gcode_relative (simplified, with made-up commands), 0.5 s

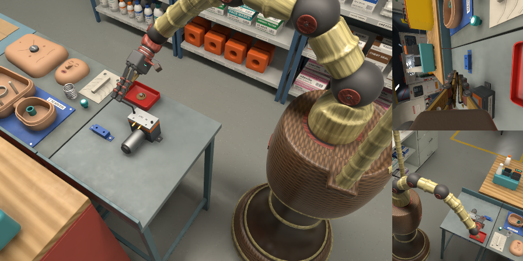R 779 97 133, 22 84 -49, -10 -48 -87, 4. Base. Camera 198 716 1017, 23 -54 -81, -92 -39 -1

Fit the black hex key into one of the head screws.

G91 G1 X-9.7 Y-17.7 Z0.1 A0.2 B0.0 C-16.3 S0.0
